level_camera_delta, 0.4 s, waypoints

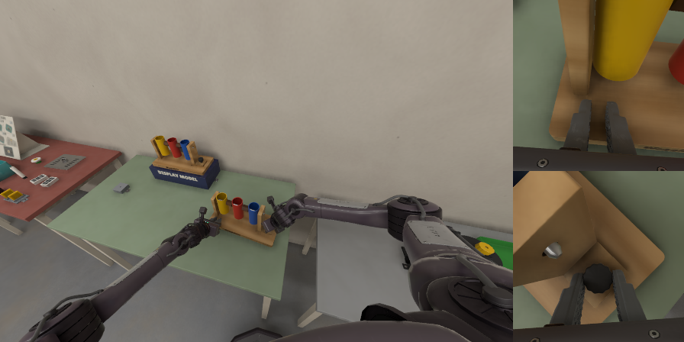R 62 737 424, -19 92 34, 87 0 49, 29. L -194 760 467, 26 63 73, 94 0 -33, 14. Base. Camera 798, 0 68 74, 100 0 0

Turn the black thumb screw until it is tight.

R499500501500486500515 L499506498498500501500
